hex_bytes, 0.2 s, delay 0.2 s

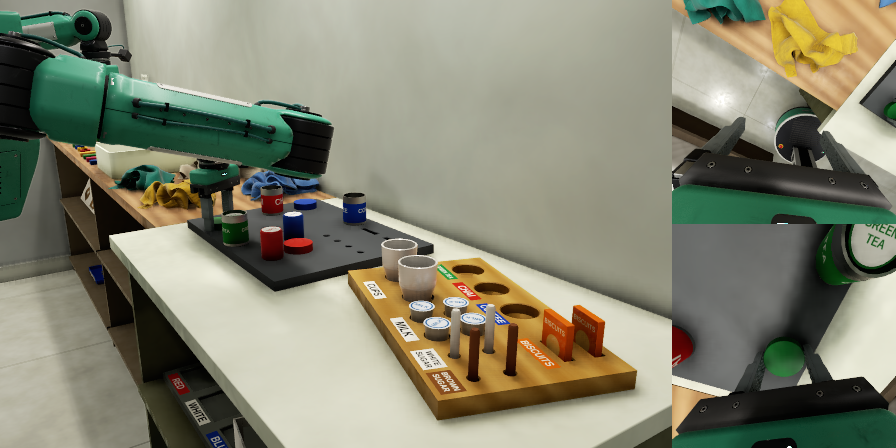R -263 348 1237, 0 100 0, -46 0 -89, 54. L -565 137 1443, 0 100 0, 79 0 -62, 110. Base. Camera 378, -1 28 96, 100 2 0

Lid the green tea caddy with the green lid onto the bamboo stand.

8148136E080480E7FF98D800800800800800800000800800800
